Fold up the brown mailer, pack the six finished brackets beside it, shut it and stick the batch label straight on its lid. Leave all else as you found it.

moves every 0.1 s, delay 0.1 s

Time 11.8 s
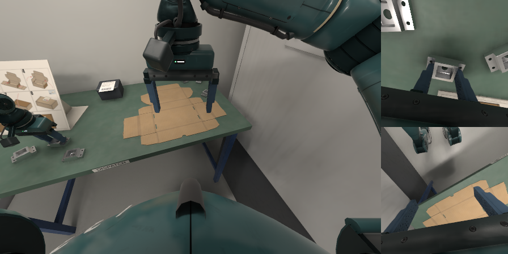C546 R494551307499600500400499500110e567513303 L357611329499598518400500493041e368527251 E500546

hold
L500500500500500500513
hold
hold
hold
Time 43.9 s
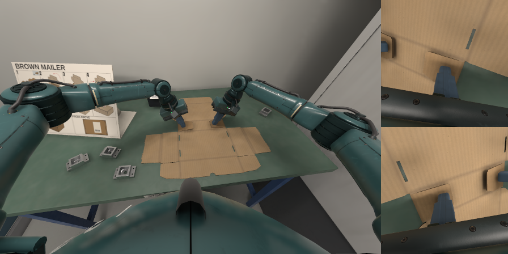C546 R528611357465593495407464489000e590559298 L491612354535593503407535489000e415544304 E500546

R509460496501500493500 L495469497490502504500
R511456489501500492500 L494466496489502504540
R508466473501500491500 L495467494488502505540
R506481457501500490500e521486490 L498469490487503506540e519482504
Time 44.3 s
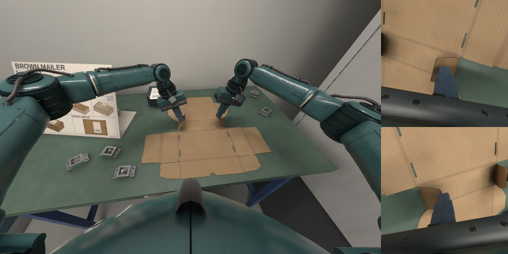C546 R532595354475597498404475489000e595551298 L488599352529595489405527486005e420538306 E500546

R503495448500500490500e522492487 L504479481487503507540
R501503445500500491500e518498488 L510491473488502507540
R500506444500500492500e515500489 L515503472488502506540
R500506445500500492500e510501492 L519510475488502505540
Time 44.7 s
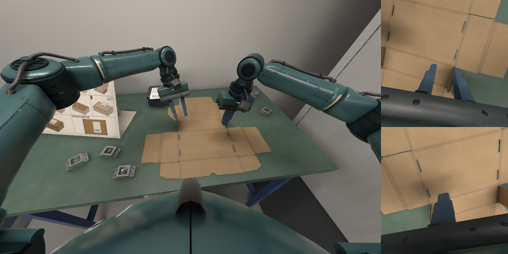C546 R533592331489599500401489488000e603548293 L491591343519593470402515486041e428534307 E500546

R496508445500500492500e504500497 L523515479488502505540
R489511447499500493500 L523519484488502506540
R479513451499500496500 L522523487489502506540
R470516456 L519525489490502504538
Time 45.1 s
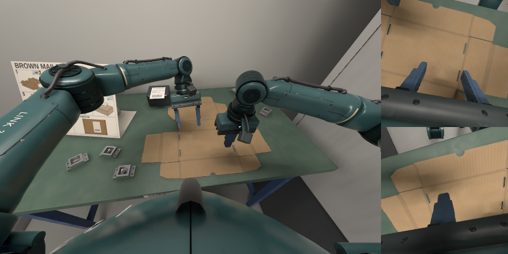C546 R530595308500600501401500489000e601549294 L501598335510587453401504487077e443541309 E500546

R465518459 L514529492494501502500
R466520464 L508531495498500501500
R473526473 L503527497
R483530482 L501520498
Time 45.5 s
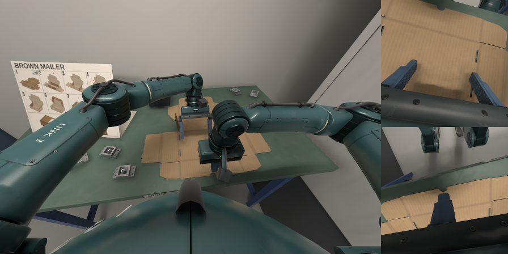C546 R514606290500600501401500489000e588557300 L506612331506584445401500488110e452550308 E500546

R492528491 L501511499
R497522498
R500513501
hold
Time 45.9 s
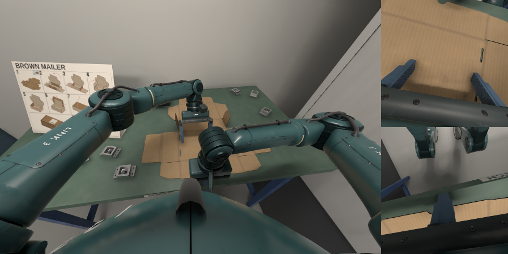C546 R512614288500600500401500489000e586562300 L506613332506584446401500488110e452551308 E500546

hold
L501510500
R501505502 L501512500
R500505505 L501514500
R500504509 L501516499
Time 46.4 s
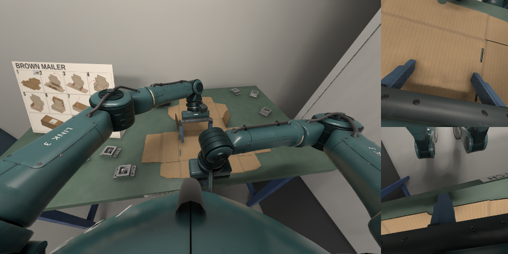C546 R512614288500600500401500488000e586562301 L506613332506584445401500488110e453551308 E500546

R499504512 L501516498
R499503516 L501516497
R499503517501501500500
R500503515
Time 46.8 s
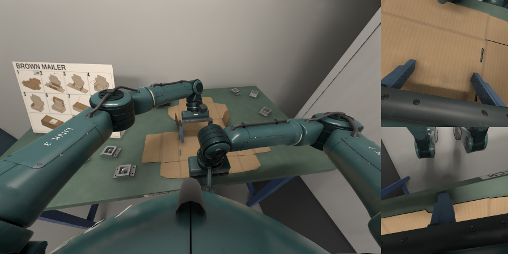C546 R512614291500600499401500489000e586562301 L506613332506584446401500488110e452551308 E500546

R500503512 L501516497
R500502511503501501500
R500501511510501502500
R500499511518501502500
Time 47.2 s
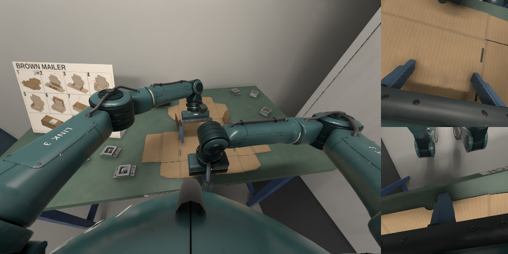C546 R512614292500600500401500489000e586562301 L506613332506584446401500488110e452551308 E500546

R500498511521501502500
R500497511521500503500e497496502
R500494512518500502500e495495503
R500490513515501502500e495494503
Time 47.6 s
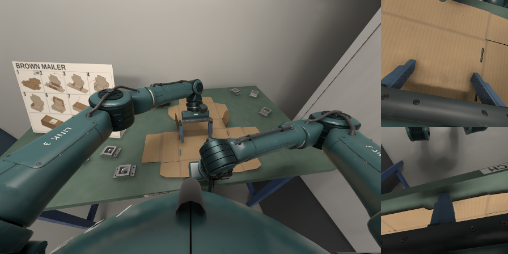C546 R512613292497596527401500488000e584561302 L506613332506584446401500488110e452551308 E500546

R500487514510501501500e498490504
R500486515e500489503
R500490514
hold
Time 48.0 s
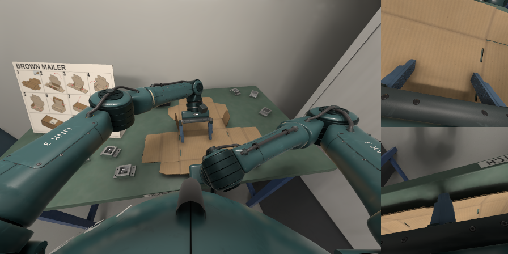C546 R511608294496593536401500489000e583558303 L506613332506584446401500488110e452551308 E500546

hold
hold
R500494511
R500489515
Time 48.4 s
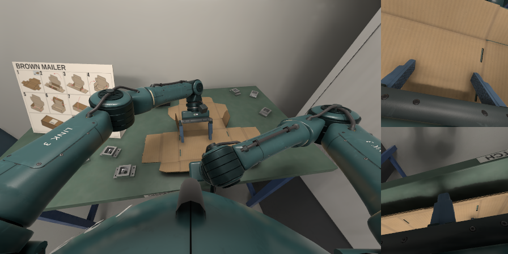C546 R511607295496593536401500489000e583557303 L506613332506584446401500488110e452551308 E500546

R499487517
R499488517
R499489519
R499490520
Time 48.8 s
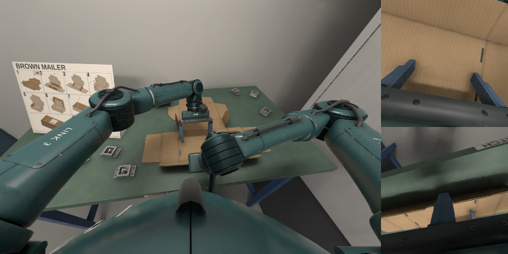C546 R511602301496593537401500489000e584554303 L506613332507584446401500488110e452551308 E500546

R499492522
R498494523
R498498525 L501515497
R498504526 L501513497
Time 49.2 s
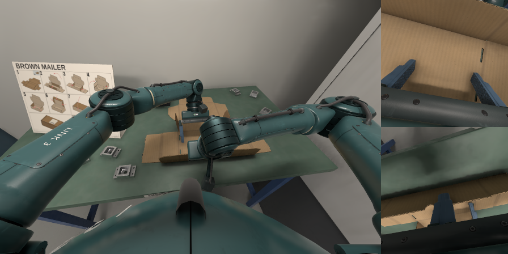C546 R510600308496593537401500489000e585552303 L506613332507584446401500488110e452551308 E500546

R498509526 L501512498
R499514524 L501511498
R500518520 L501509499
R500519516e500505499 L501508499
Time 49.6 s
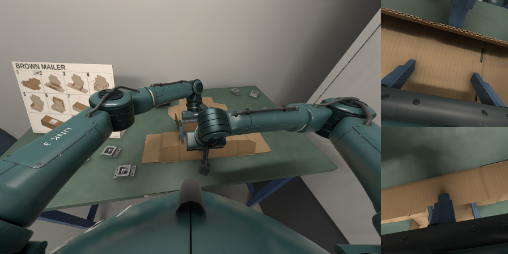C546 R509604317496593537401500489000e585554302 L506613332507584446401500488110e452551308 E500546

R500513509
R502507503499500500500
R505498491496500500500
R511488479492500499500
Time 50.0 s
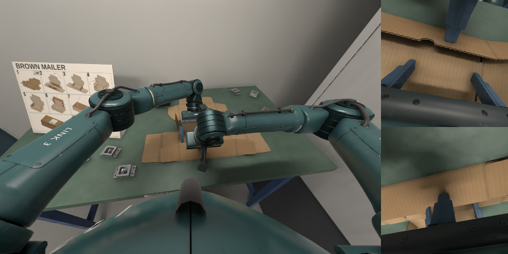C546 R509606319496593537401500489000e586554302 L506613332507584446401500488110e452551308 E500546

R520489474491500499500
R529497476492500499500
R535504481492500499500
R538506486492500499500
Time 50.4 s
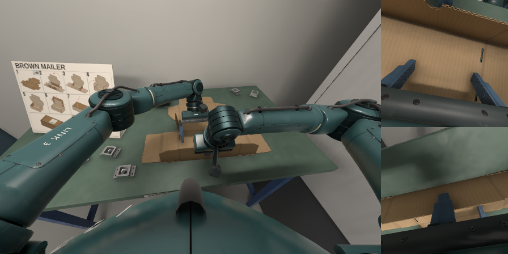C546 R518603308497596526401500489000e597553297 L506613332507584446401500488110e452551308 E500546

R539507491492500499500e536496474
R540508496492500499500e535495471
R540508500492500499500e532495470
R540509501493501499500
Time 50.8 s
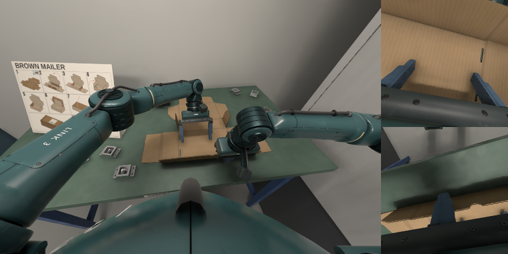C546 R536606304498599515401500489000e612551284 L506613331507584446401500488110e452551308 E500546

R540508501493501499500
R539508501493500499500
R535507502494500499500
R529506501495500499500
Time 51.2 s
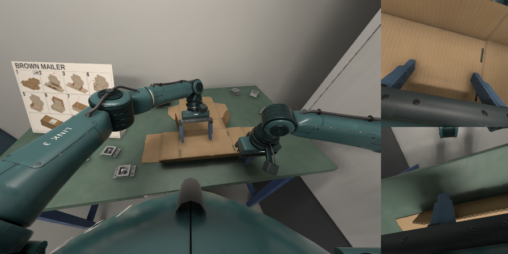C546 R553609304499600504401500489000e622550271 L506613332507584446401500488110e452551308 E500546

R517504501
R506502501499500500500
hold
hold
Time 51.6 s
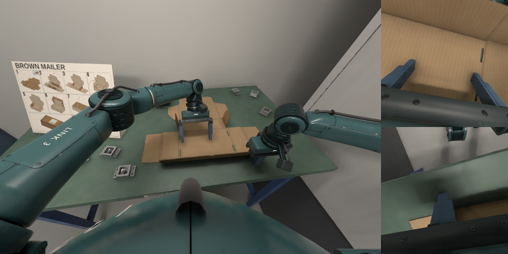C546 R559610304500600500401500489000e624549268 L506613332507584446401500488110e452551308 E500546

hold
hold
R500501501
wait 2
R502501511
R503501521
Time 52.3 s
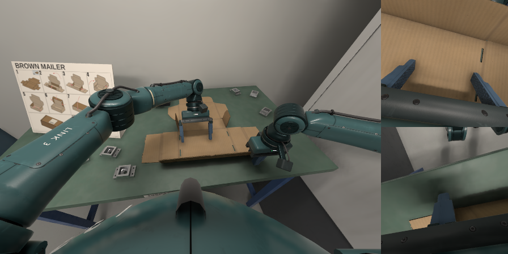C546 R559610306500600501401500489000e624549269 L506613332507584446401500488110e452551308 E500546

R501500526
R499500526
R494501525
R490501524e486499520
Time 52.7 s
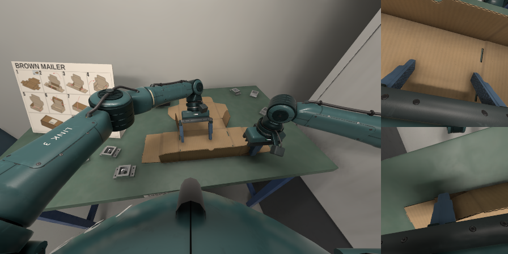C546 R558610317500600500401500489000e620550275 L506613332507584446401500488110e452551308 E500546

R485501522500500500500
R481500518
R478500512
R476500508
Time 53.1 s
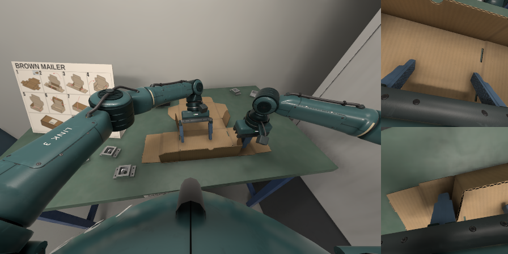C546 R551610324500600500401500489000e613551284 L506613332507584446401500488110e452551308 E500546

R475501503
R475501498
R477501492
R479501487
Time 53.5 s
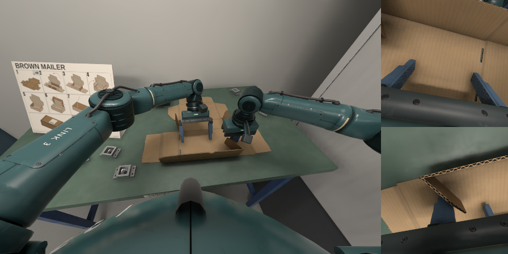C546 R540610323500600500401500489000e606552290 L506613332507584446401500488110e452551308 E500546

R483501482
R487501481
R493501488
R498499498499499500500
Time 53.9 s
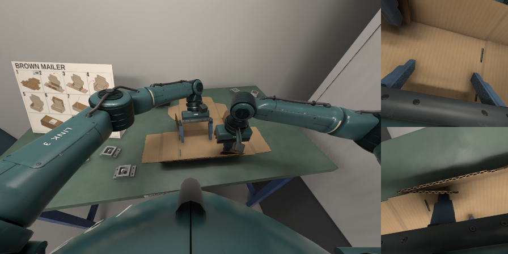C546 R534610316500600501401500489000e604553291 L506613332507584446401500488110e452551308 E500546

R501492511499497500500
R502484521500495500500e497487505 L500506499501500500460
R502479518500489500500 L500496501503500499460
R501477511500484500500 L498483502506500499460e482480503
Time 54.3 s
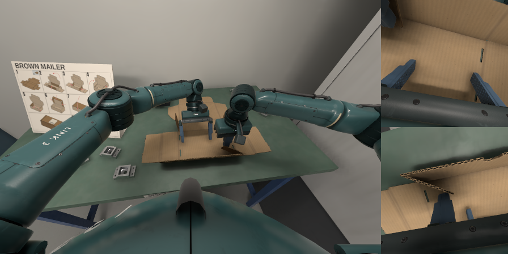C546 R535604322500600500402500480000e603549293 L506612331507585447401500488098e450550308 E500546

R501475507500482500500 L488468500510500499460
R501475506500481500500 L477462495512499498460
R501475506500481500500 L469465490512499497460
R501477506500482500540 L464469486511499498460
